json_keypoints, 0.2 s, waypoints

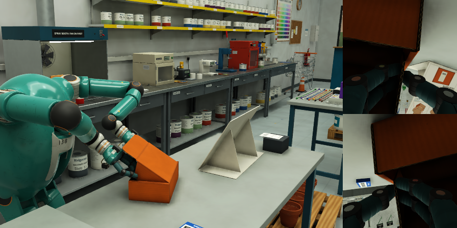R 486 -106 907, 81 -3 -58, 13 98 13, 0, tips 0 -12 145, 12 2 145, -12 4 146. L 486 109 909, 81 1 -58, -9 99 -12, 0, tips 0 9 144, 12 -5 145, -12 -7 146. Base. Camera 875 -1306 1438, -20 95 -23, 98 21 1
{"right": {"points": [388.1, -102.1, 976.4, 484.4, -115.4, 905.3, 486.9, -95.7, 907.9], "thumb": [0.0, -12.0, 145.1], "index": [11.5, 1.5, 145.1], "middle": [-11.5, 4.5, 145.7]}, "left": {"points": [389.1, 108.5, 979.0, 485.5, 119.0, 907.7, 487.3, 99.2, 910.0], "thumb": [0.0, 8.9, 144.4], "index": [11.5, -4.6, 145.1], "middle": [-11.5, -7.1, 146.0]}, "base": [0.0, 0.0, 0.000]}

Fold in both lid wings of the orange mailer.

{"right": {"points": [388.4, -102.0, 977.0, 484.4, -115.3, 905.5, 487.0, -95.6, 908.1], "thumb": [0.0, 2.9, 138.2], "index": [11.5, -8.7, 139.8], "middle": [-11.5, -4.7, 141.7]}, "left": {"points": [389.1, 108.5, 979.0, 485.5, 119.2, 907.6, 487.4, 99.0, 910.0], "thumb": [0.0, -5.1, 137.4], "index": [11.5, 7.5, 138.4], "middle": [-11.5, 3.3, 141.8]}, "base": [0.0, 0.1, 0.000]}
